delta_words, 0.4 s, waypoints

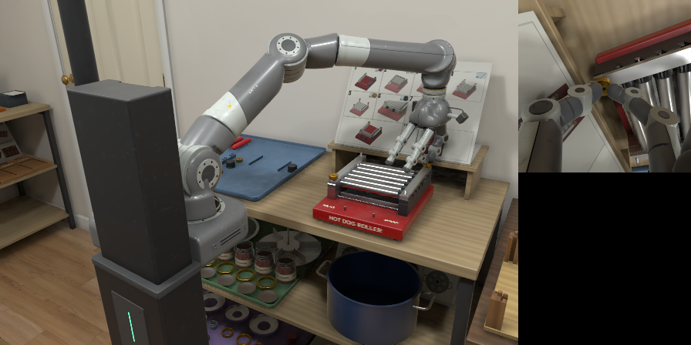R 466 485 1215, 3 100 5, -85 5 -53, 5, tips 0 -15 176, 30 125 157, 0 13 177, -30 125 157. Base. Camera 620, -2 39 92, 100 5 0

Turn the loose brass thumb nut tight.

R down 2 away 4 tipaway 2 cw 44 tipleft 2 open 1t500500500i500499501m500501502r500500500 B500500500
